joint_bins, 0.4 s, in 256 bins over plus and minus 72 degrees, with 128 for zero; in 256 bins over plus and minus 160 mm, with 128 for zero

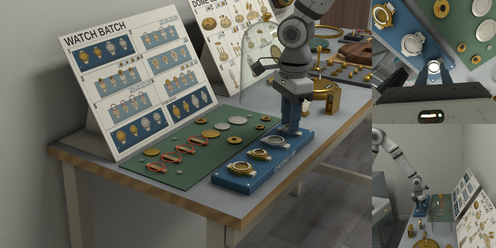R joints -26 27 125 0 29 136, 436 186 47, -1 0 -100, 94 -34 -1, 30. Torso joints 530. Camera -326 1073 565, 73 -55 -41, -61 -80 -1

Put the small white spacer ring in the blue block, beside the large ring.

128 128 128 128 128 128 105 128
